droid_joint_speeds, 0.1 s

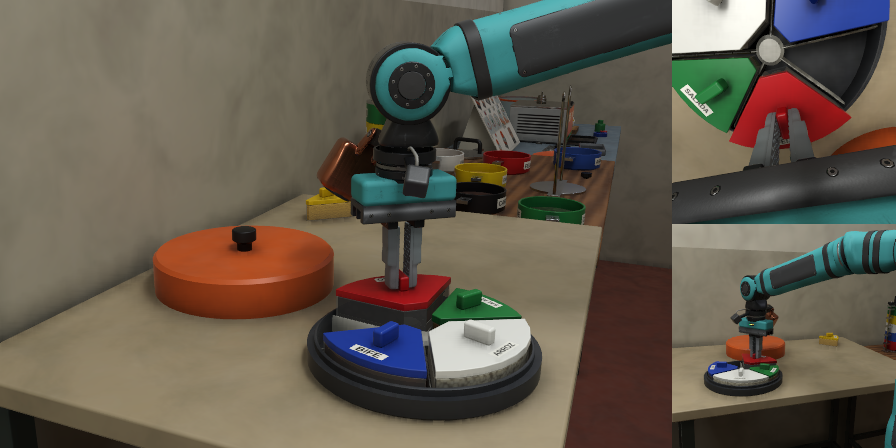R joints -31 -3 110 0 73 75, 531 285 74, -1 0 -100, 69 72 -1, 12. Camera 221 979 354, 48 -83 -28, -87 -50 1

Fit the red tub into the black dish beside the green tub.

[0.00, 0.01, 0.03, 0.00, -0.04, 0.00, 0.94]
